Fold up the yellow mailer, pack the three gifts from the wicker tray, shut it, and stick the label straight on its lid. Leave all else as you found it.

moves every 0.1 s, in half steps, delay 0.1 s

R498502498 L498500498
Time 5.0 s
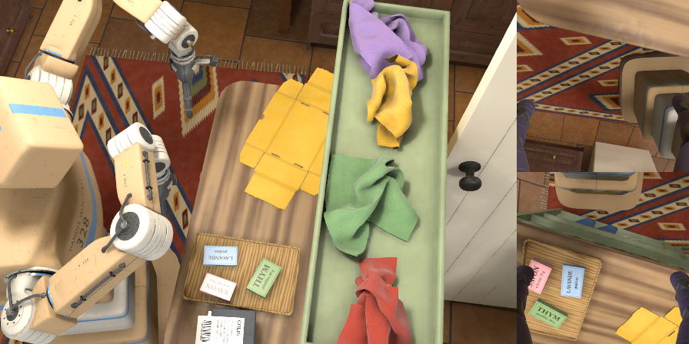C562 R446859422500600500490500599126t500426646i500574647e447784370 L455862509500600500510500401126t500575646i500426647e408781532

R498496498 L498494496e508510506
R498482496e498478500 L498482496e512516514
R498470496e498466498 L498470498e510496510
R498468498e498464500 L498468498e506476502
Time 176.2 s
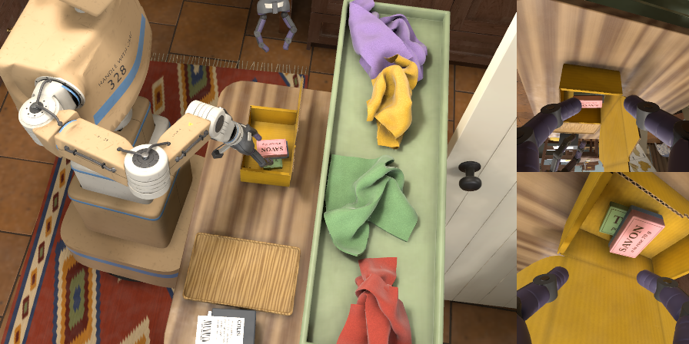C562 R506877468550583524456500590065t500459646i500541646e439804407 L516869554509582443599500515040t500528646i500472646e472806634

R491486424502462498500
R491488426500462498500
R491488428500462500500e468488471
R491488428500462500500e478482484
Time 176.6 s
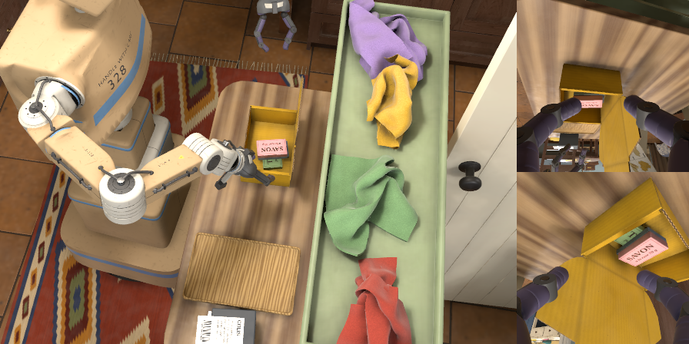C562 R505874453542583538433500574065t500459646i500541646e429803397 L516868554509582443599500515040t500528646i500472646e472806634

R493486428500462500500
R491488428500464500500
R491488428500462500500
R491488430502462500500
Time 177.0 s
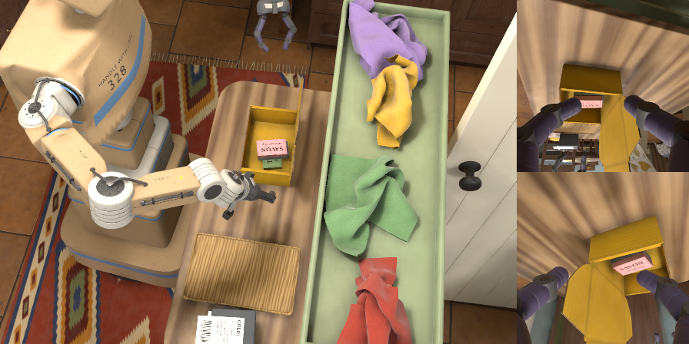C562 R503870437529582548415500552065t500459646i500540646e427799396 L516868554509582443599500515040t500528646i500472646e472806634

R493490448502472500500
R496494478500486498500
hold
R496502502
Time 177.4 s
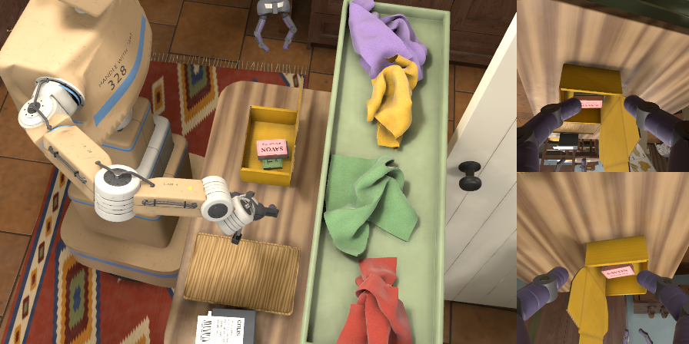C562 R502868428521582554407500537065t500459646i500540646e429798398 L516869554509582443599500515040t500528646i500472646e472806634

hold
hold
hold
R496502500
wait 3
B500496505
B498485519
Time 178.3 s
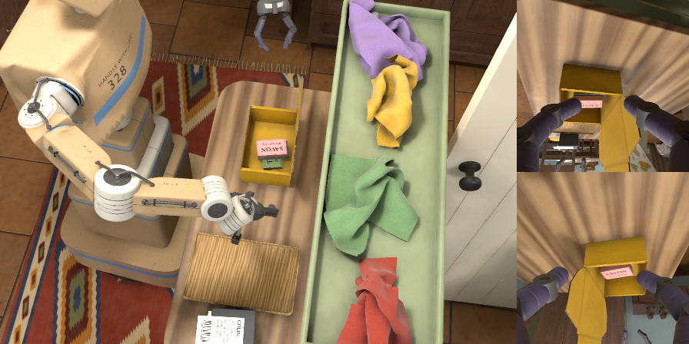C562 R502869428521582553407500537065t500459646i500540646e430798398 L516868554509582443599500515040t500528646i500472646e471806634

B497473534
B497467540
B498471536
B499484521
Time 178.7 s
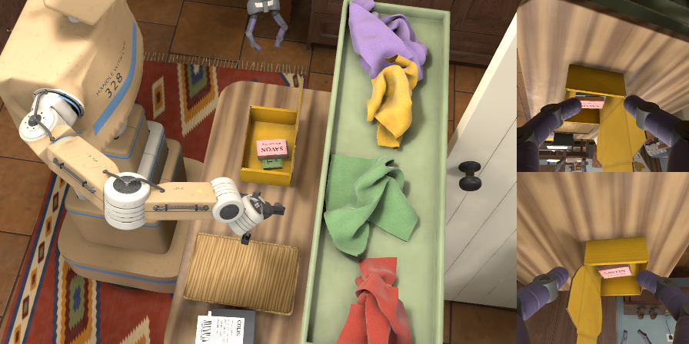C562 R506869428516582555404500527065t500459646i500540646e439798391 L508868554515582444597499525040t500528646i500472646e455806630

hold
hold
hold
hold
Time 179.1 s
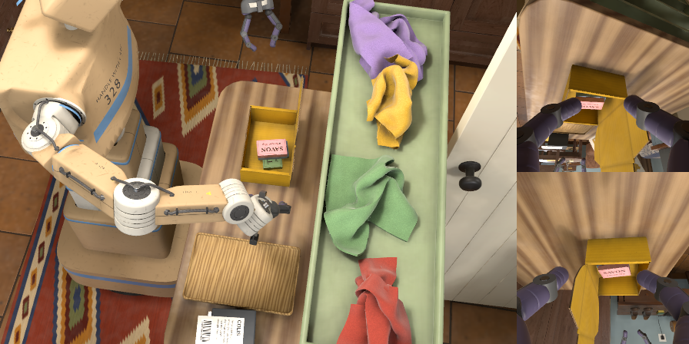C562 R508869429514582555403500525065t500459646i500540646e440798390 L507869555516582445596500527040t500528646i500472646e453806629

hold
hold
R534496527500502500500t500508500i500492500 L530500480500506500500t500495500i500507500
R569492555500506500500t500512500i500488500 L563496459500514500500i500510500
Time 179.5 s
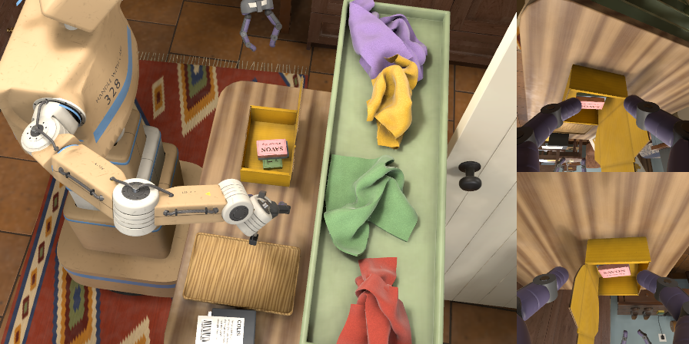C562 R509868429515582555403500525065t500459646i500540646e442798393 L507868555516582445596500527040t500528646i500472646e455806627

R575500577500506500500t500512500i500488500 L577498451500518500500
R559508585t500512500i500488500 L575496451500516500500t500495500i500504500
R533512579500504498500t500512500i500488500 L569496451502514500500i500502500
R517514570t500503499i500495499 L565498445502514498500t500499500
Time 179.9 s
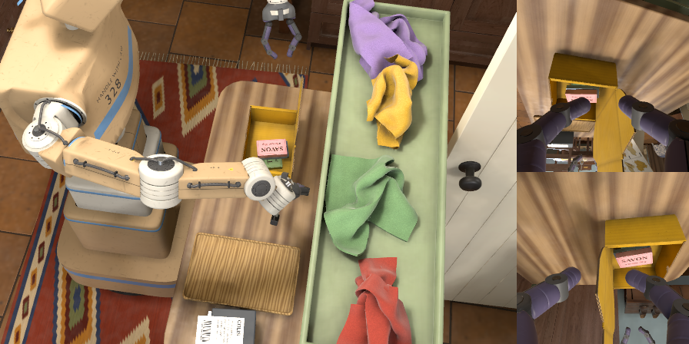C562 R524869446515582555404499528035t500475646i500526647e453802412 L524867544507582443599501514024t500521646i500481646e470803606

R505512538t500513496i500480493 L547504433500510496500t500495498i500510497
Rt500503500i500495499 L529512424500506498500t500499500i500500501
R496500502500500500500t500514496i500481493 L511516432t500494498i500508497
R494500500t500497502i500505503 L501514446t500502501i500497501
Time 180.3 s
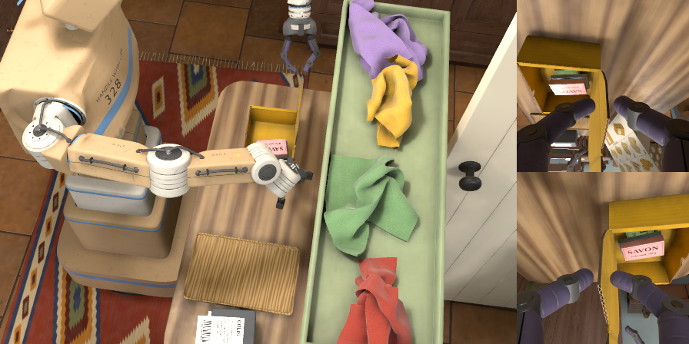C562 R526870453517582555404500529012t500484644i500513644e454803415 L533869529503582443600501506017t500518645i500485646e476803585

Rt500505498i500492498 L498510472t500501501i500497501
Rt500493503i500511505 L496504490500500498500
Ri500507503
hold
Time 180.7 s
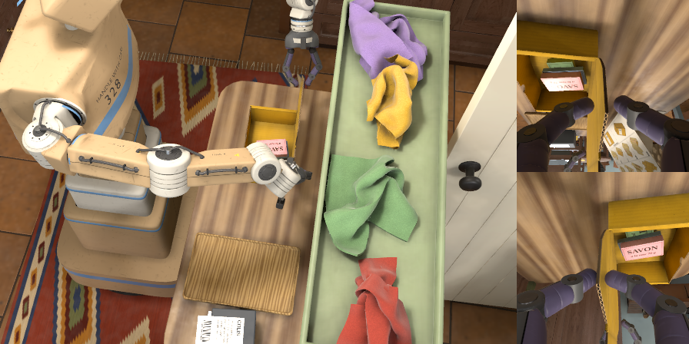C562 R525870453516582555404500529011t500485645i500512645e454803414 L534870524503582443600500506019t500519646i500483646e477804582

R496502500
hold
hold
L492500502
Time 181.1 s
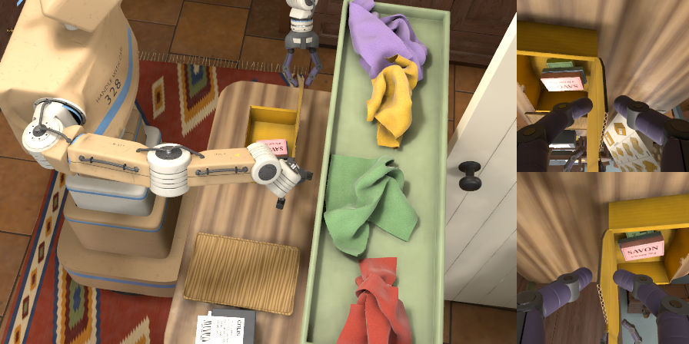C562 R526870453516582555404500529019t500482646i500517647e454803415 L534870524504582443600500507020t500519646i500483646e477804582

hold
hold
L496502500
hold
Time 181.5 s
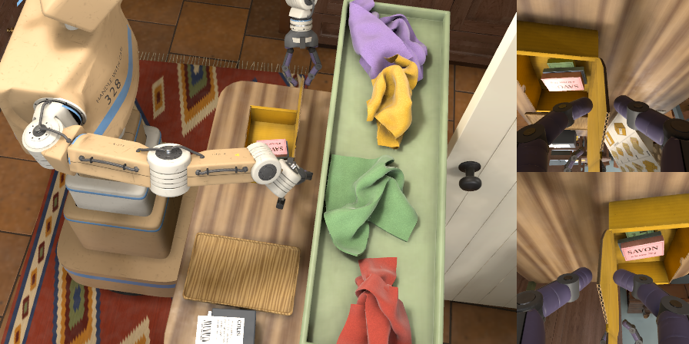C562 R526870453516582555404500529019t500482646i500518647e454803415 L534870524504582443600500507020t500519646i500483646e476804583

Rt500505500i500495500 Lt500495500i500505500
hold
Rt500505500i500495500 Lt500495500
Rt500505500i500495500 Lt500495500i500505500
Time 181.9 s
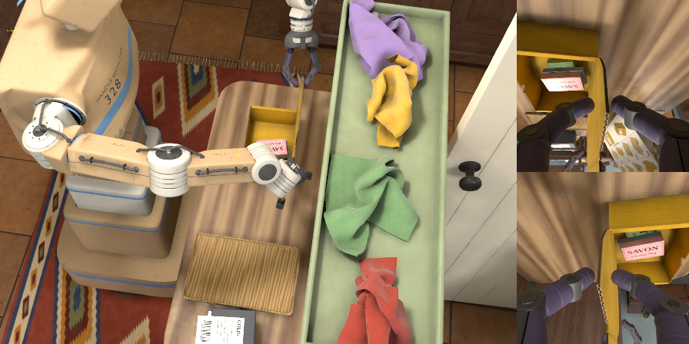C562 R526870453516582555404500529011t500486646i500514647e454803415 L534870524504582443600500507012t500514646i500486646e476804583

Rt500505500i500495500 Lt500495500i500505500
Rt500505500i500495500 Lt500495500i500505500
Rt500505500i500495500 Lt500495500i500505500
Rt500501499i500498499 Lt500499500i500505500
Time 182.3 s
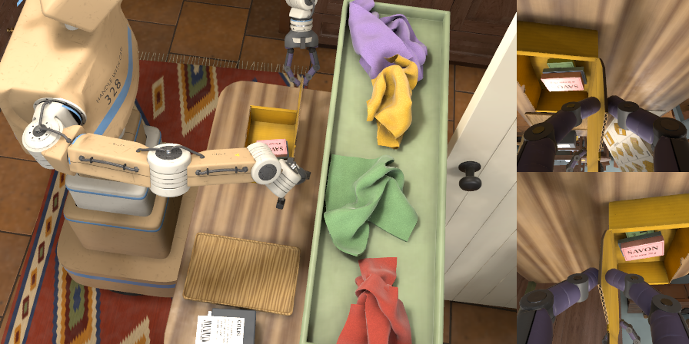C562 R526870453516582555404500529002t500491646i500509647e454803415 L534870524504582443600500507002t500509646i500491647e476804583

Rt500504498i500492497 Lt500497498i500504498
Rt500508496i500487493 Lt500494497i500510495
Rt500511495i500484492 Lt500489495i500514492
Rt500510495 Lt500489495i500515493
R486504502500508500500t500510495i500485493 L486504500500492500500t500489495i500515493
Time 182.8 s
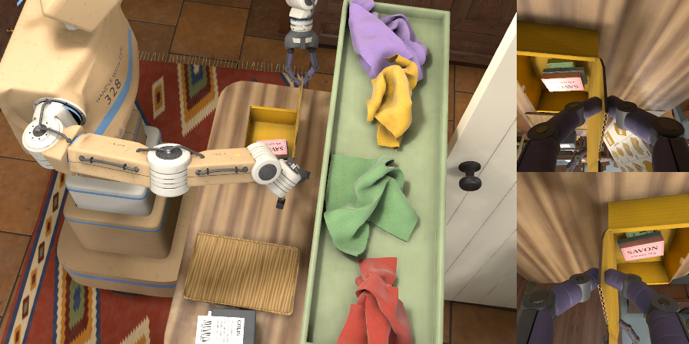C562 R526870453516582555404500529000t500492646i500507646e454803415 L534870524504582443600500507000t500508646i500493646e476804583

R468504506500524500500 L470504500500478500500
R456502511500534500500 L460504499500468500500
R458502515500538500500 L458504493500464500500
R464502519500536500500 L460504489500464500500
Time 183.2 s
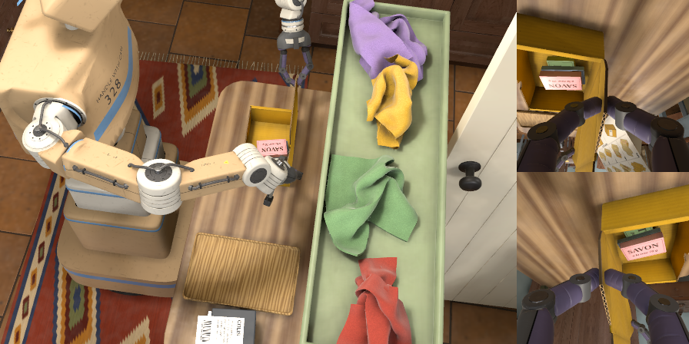C562 R521871454525582551410500543000t500493645i500507646e449803402 L529871524512582444598500521000t500508646i500493646e475807594

R468504524502536500500 L462504483498464500500
R470504530502536500500 L466506477498464500500e494504510
R475506534502534500500 L470506474498464500500
R480506532502534500500 L472508474500466502500
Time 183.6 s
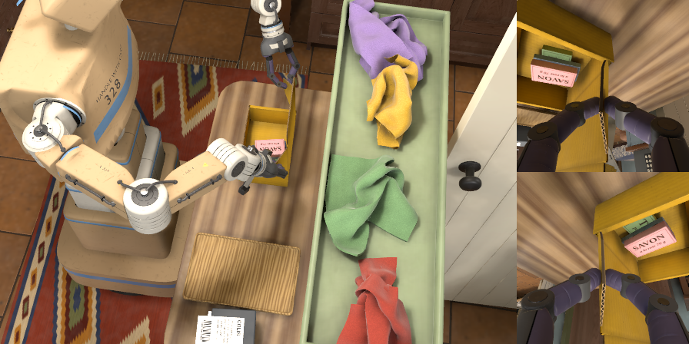C562 R514871457538582542426500567000t500492645i500506646e444806394 L522871522528582450588499548000t500508646i500494646e472810602

R485508534500534500500 L476508472500466502500
R487508534500532500500 L480508472500468500500
R491508534502532500500 L482510470500468500500
R494508532502530500500 L486510470500470500500
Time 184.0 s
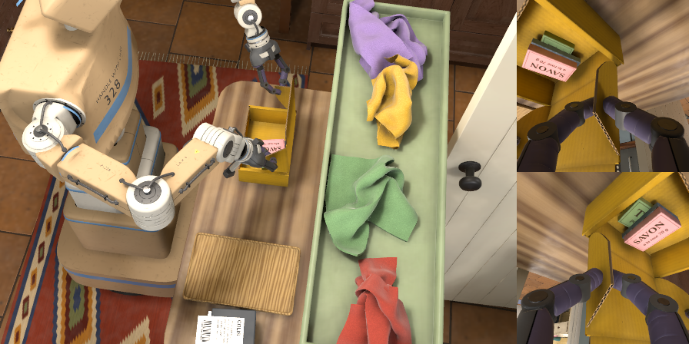C562 R511872463550582530448500585000t500493645i500507647e447806399 L517872517541582460571500571000t500508645i500493647e474810595

R496508530500526502500 L490508472500472500500
R490512524500520498500e519494536 L488512480498480498500
R480522516502508492500 L478522490496492494500
R470532510504500490500 L470532496494500490500
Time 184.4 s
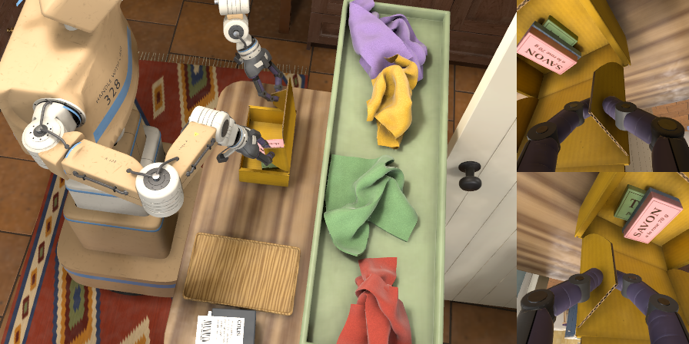C562 R510873468556580521464501593000t500492645i500508647e450806404 L515873513549580466557500582000t500508645i500492647e476810589

R468538508506498490500t500510496i500483491 L468538498492502490500
R470544508506498488500 L470544498492502490500t500491496i500517491
R472548508506496486500 L472548498492502488500
R476546508506496486500 L474546498492502486500
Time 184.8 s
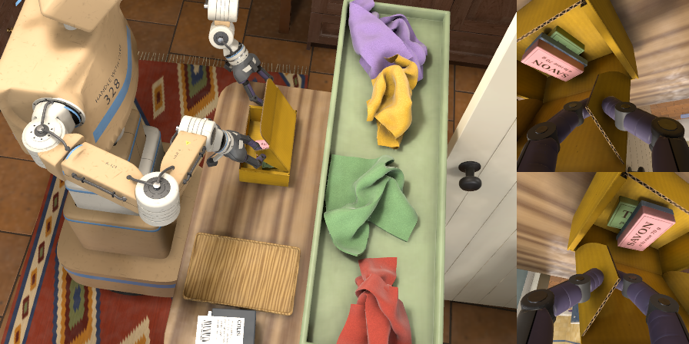C562 R504880468564573524465500594000t500493645i500509647e448815399 L509880513556574462556500583000t500507645i500491647e475819594

R480542504506498486500 L480542500492502488500
R484534498504496490500 L484534506494506492500
R488526490502492496500 L490526512496508496500
R492516490502492500500 L494516512498508500500
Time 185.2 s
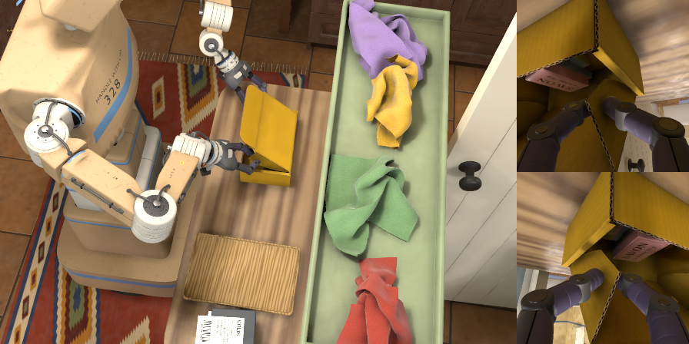C562 R501887468570567527463501593000t500493645i500509647e443823394 L506887515561567458557500582000t500507645i500491647e471827601

L496508506500506500500t500492497i500518490
hold
Rt500508497i500482490
hold
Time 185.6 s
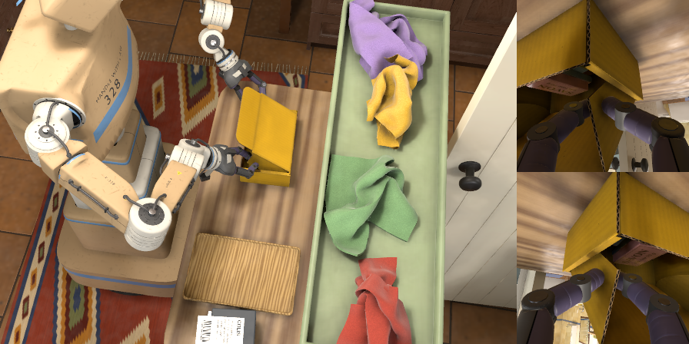C562 R500888467569566529461500592000t500493645i500509647e442824392 L506888516560567456559500580000t500507645i500492647e470828603

Rt500504499i500490496
Rt500501500i500500501
R496504502t500498500i500502500
Rt500496499i500504499
Rt500489500i500511499
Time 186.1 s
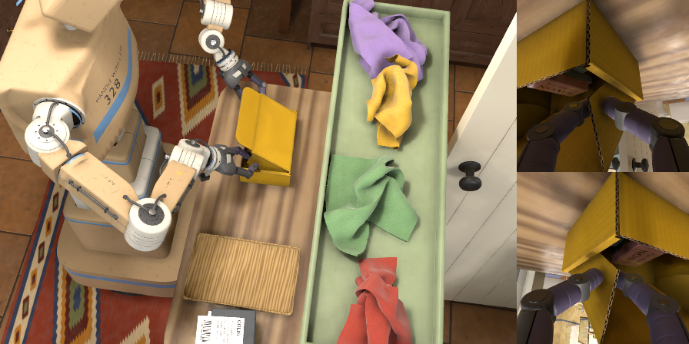C562 R500888467569567529461500592004t500490645i500511648e442824392 L506888516560567456560500580000t500507645i500492647e470828603

Rt500486500i500512499
R500502500t500486501i500508500
Rt500495501 Lt500493498i500519490
R496500500t500501501
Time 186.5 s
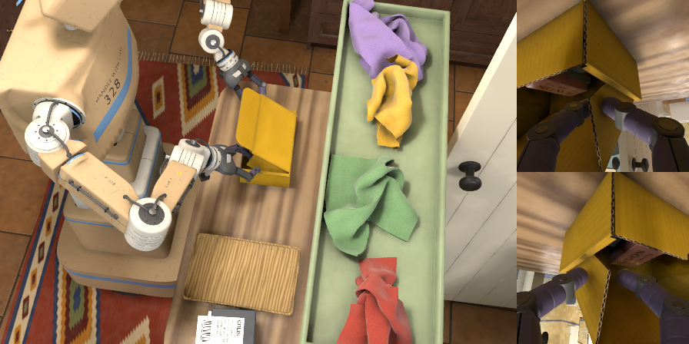C562 R500888467568567529461500592029t500476646i500521647e442824392 L506888516560567456560500580000t500507645i500492647e470828603

R488500500
R466496491i500499500e492488488
R436490473e475484466
R429476453500500502500e459474451
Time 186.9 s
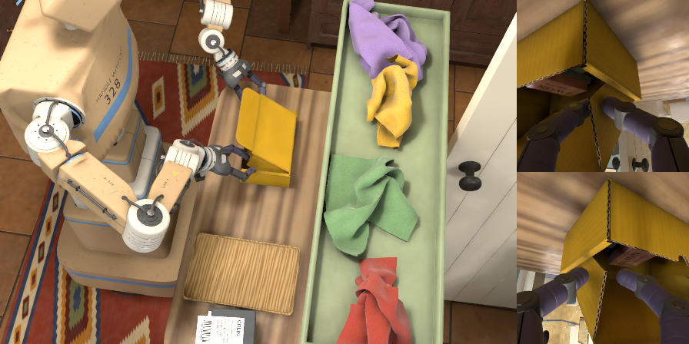C562 R493886465569567529461500592025t500479646i500521647e439822389 L506888516560567456560500580000t500507645i500492647e470828603

R449458437504502506500e447454441
R477440444510506514500
R500428470516510522500
R512422492518512526500
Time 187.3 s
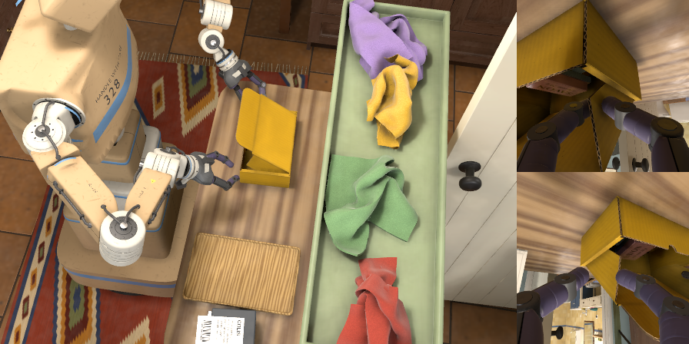C562 R486874454564570532465489593025t500479646i500520647e431810379 L506888516560567456560500580000t500507645i500492647e470828603

R514422506518514530500
R514434520518514530500
R517444536520514530500
R517458548520512528500
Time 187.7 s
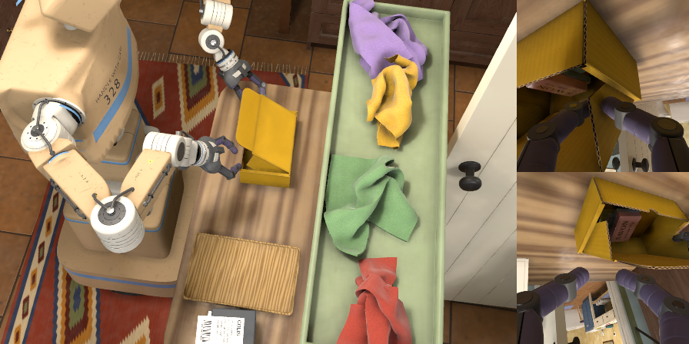C562 R489859458551578537480469593025t500479646i500520647e433798383 L506888516560567456560500580000t500507645i500492647e470828603

R517470560520512528500e535470543
R517480570520514528500 Lt500494498i500520489
R517486578520514528500
R515492582520512526500
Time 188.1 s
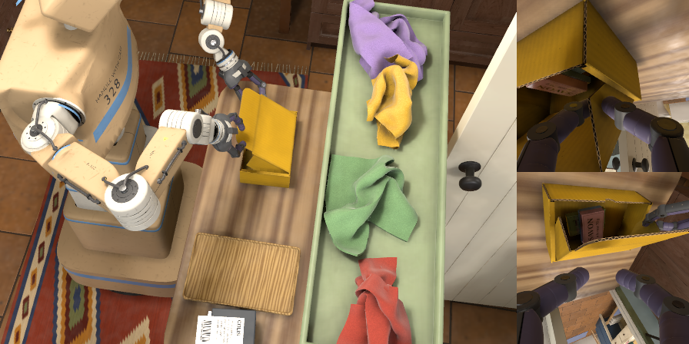C562 R493854473538581545497453588025t500479646i500520647e442794394 L506888516560567456560500580000t500507645i500492647e470828603

R515496586520512526500
R509512590518510522500
R501532590510508512500
R497536568504504504500e527516552
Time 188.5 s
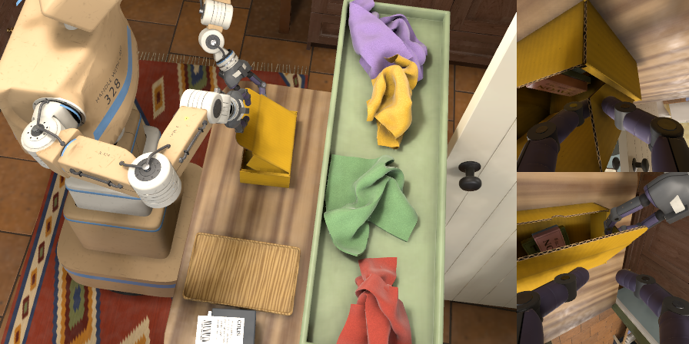C562 R496856490529581552511444582025t500479646i500520647e449796404 L506888516560567456560500580000t500507645i500492647e470828603

R496520530
R496506506
hold
hold
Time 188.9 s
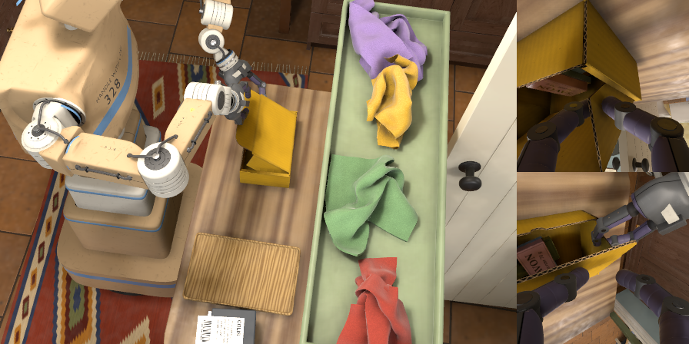C562 R495859497529580552513443581025t500479646i500520647e452798412 L506888516560567456560500580000t500507645i500492647e470828603

hold
hold
R500500498
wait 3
R494502496 Lt500497499i500511495
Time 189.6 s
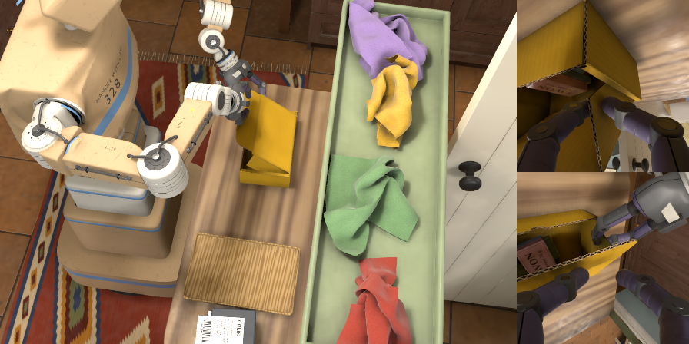C562 R496859497529580552512443581025t500479646i500520647e452798411 L506888516560567456560500580000t500507645i500492647e470828603

R490504492500498500500 L496504500t500499500i500501500
R492504496 L490502500t500502500i500498500
R496504502 L480500506t500504500i500496500
R494504506 L456494529t500511500i500490499
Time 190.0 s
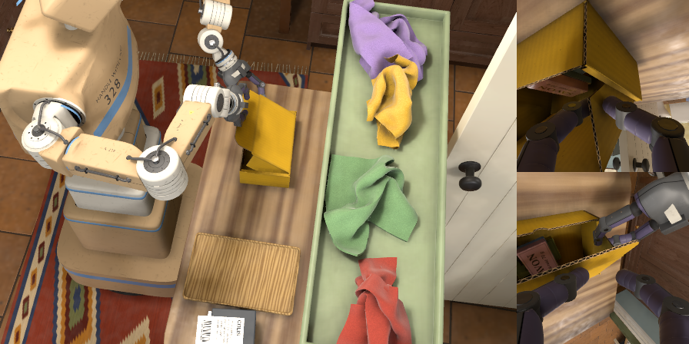C562 R494860496528580552512443581025t500479646i500520647e452798410 L504888516560567456560500580004t500509645i500489648e470828604

R492506508 L439486553500502500500t500524500i500477498e481480548
R490512514 L465478575498506502500t500530500i500465496e455474587
R486520520 L507474580496512504500t500522500i500471497
R476534524 L549480561494524506500i500487500
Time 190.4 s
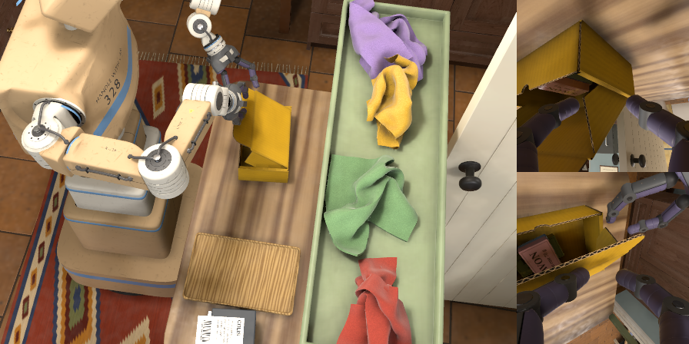C562 R493862499529580552512443581024t500479646i500520647e453799412 L497883530556567452563502577063t500538646i500459645e461824620

R470546524 L577488533490532506500i500500501
R470554524 L584494515488536506500
R470560524 L584498507488536508500
R474562518 L574502493488534508500
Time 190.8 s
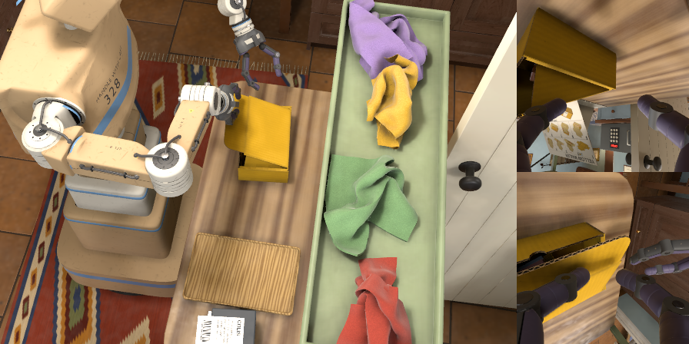C562 R487873505528580552512443581024t500479646i500520647e455807416 L515882535538566435580511558067t500541646i500458646e457822625

R478562512e504538512 L560506479488534506500
R484554506t500499500e502532508 L545514457488536506500
R490540502e500526502 L529520440488534506500
R494524500e500516498 L515526420490532506500
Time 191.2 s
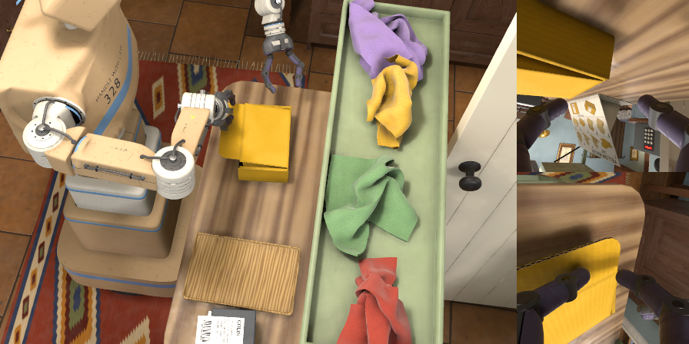C562 R484883507528580552512443581024t500480646i500520647e456813418 L524884528518561423591519537067t500541646i500458646e465823615

Re500504500 L503530408492528502500
L488534400496522496500
L479532406500512490500
L483520444500504492500
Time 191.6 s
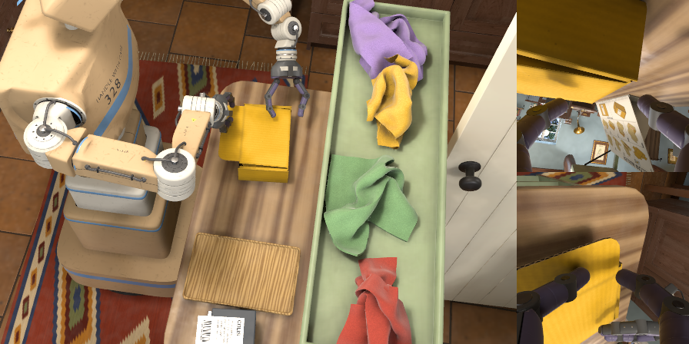C562 R484885507528580552512443581024t500479646i500520647e456815418 L524890508502557418596521517067t500541646i500458646e473828593

Rt500498501 L492506480
hold
hold
hold
Rt500499500
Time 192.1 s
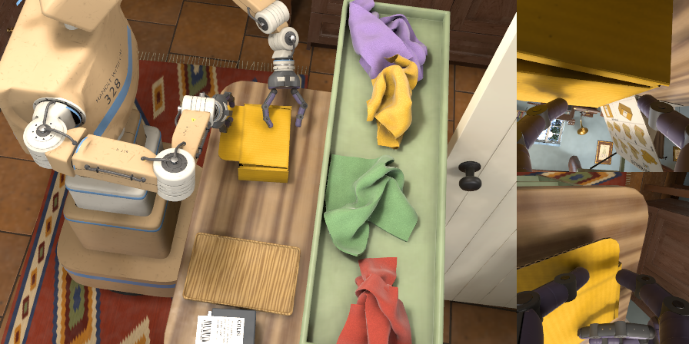C562 R484885507528580552512443581025t500479646i500520647e456815418 L522892503503557418597519516067t500541646i500458646e474830589

L500502500
hold
L498500498
hold
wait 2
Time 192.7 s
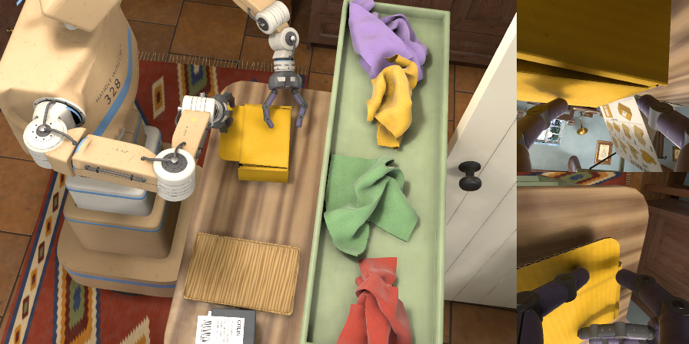C562 R484885507528580552512443581025t500479646i500520647e456815418 L523892503503557418597519516067t500541646i500458646e474830588

L484500514500492506500
R496502500 L472498524500486508500
R490500504 L474502522500496494500
R484502506 L484506510502510482500
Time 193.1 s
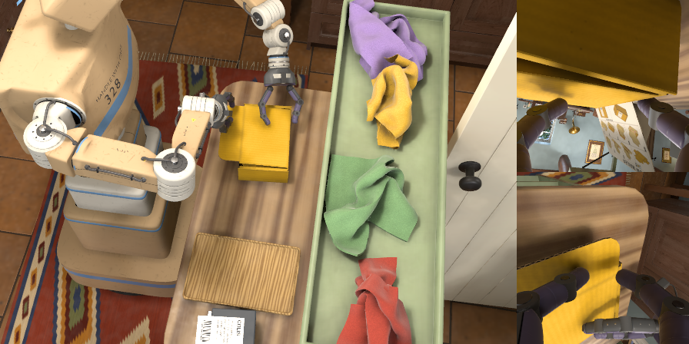C562 R483885507529580552512443581025t500479646i500520647e456815418 L519892506506557418596519521067t500541646i500458646e472831597

R480516506502494500500 L492508504502510486500
R476530506502490500500
R480536504t500501500 L498506502500502498500i500501500
R488536502 L498504502500502496500
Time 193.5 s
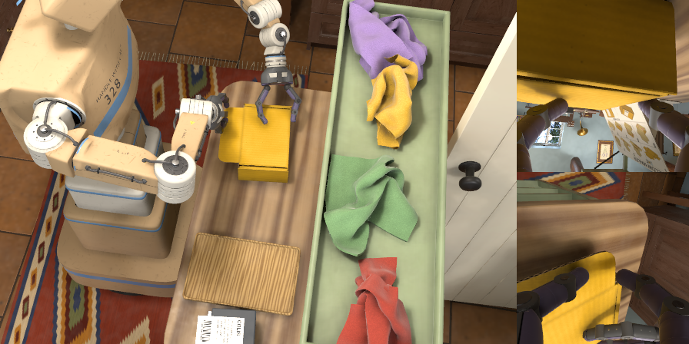C562 R479889509526580554508442581024t500480646i500520647e456819418 L518892507506557418598513516067t500542646i500459646e471831597

R496536500e500514504
R502538500t500496501e500514506
R506536500t500494502e498520504 Lt500499501
R510536498t500492503 L498504500502500502500i500501501
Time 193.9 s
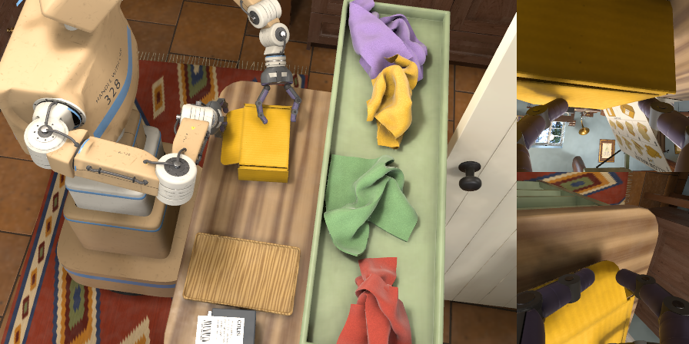C562 R480896509526580554508442581019t500484644i500520647e455823419 L518892507507557418598512516067t500542646i500459646e471831598

R510534498t500491503 L498502500500498502500
R508532498t500490503 L498502500500498504500t500499500
R510526498t500490503 L498502498500498504500
R514520498 L498500496500496506500
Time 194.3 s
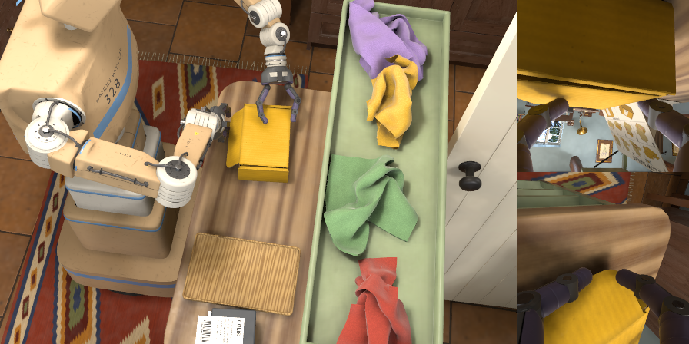C562 R481902509526580554508442581027t500477647i500520647e455827419 L519892507506557418597514518067t500542647i500459647e472831597

R518500498500500498500 L496498496500492510500
R518486498 L498496496500490514500t500498499
R522476500t500501500 L498496494498488518500t500496499i500499499
R522472500t500503500 L496496494498488520500
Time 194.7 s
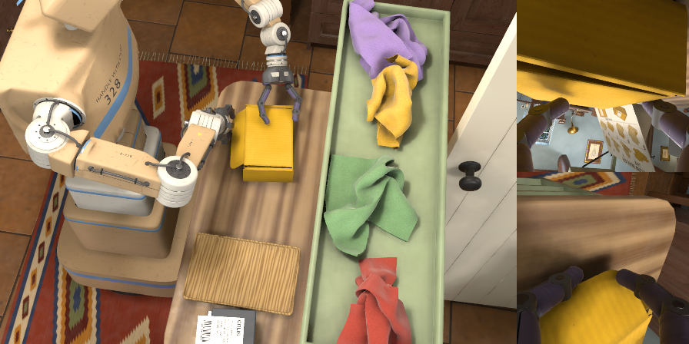C562 R485900508526580554508443581031t500473647i500520647e455826420 L519891506507557418594524525071t500547646i500460647e472831597

R520468500t500504500 L496496494498486522500t500492500
R518466498t500505499 L496496494498486522500t500491500
R518462498t500506498 L498494494498484524500t500490500
R516462500t500507498i500500499 L498496492498482526500t500492500i500510500
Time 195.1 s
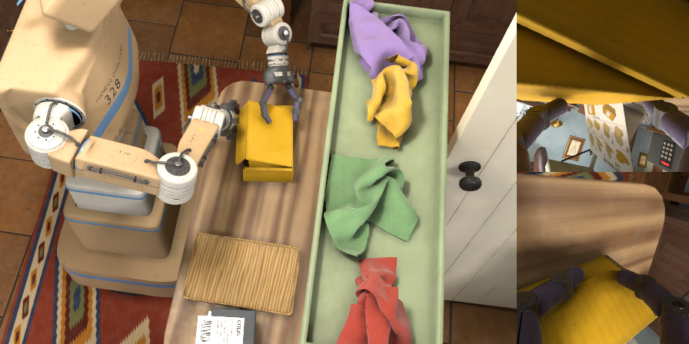C562 R488894508526580554508442581029t500475647i500520647e456821420 L520889506507557418585539534072t500546646i500458646e472831596

R520464500 L500496492498482526500t500485498i500522497
R524470500t500507498 L500498494498484524500t500478497i500532494e506494488
R528476498 L500498494500486522500t500481498i500525495
R526486498 L498498494500486520500t500484498i500510499
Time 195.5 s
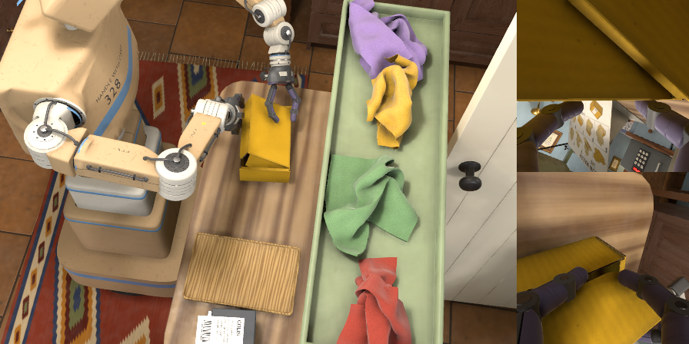C562 R492888508525580554508442581026t500479646i500522646e456817420 L522888504507557418572554544034t500534645i500484642e473830594

R520494498t500505499i500494499 L496500496500490516500t500508501i500475505
R516498498t500506498i500489497 L492502498500494512500t500508500
R512502498t500506498i500488496 L488506500500502502500t500508500
R506504500t500503499i500492498 L486514504502508492500t500505500
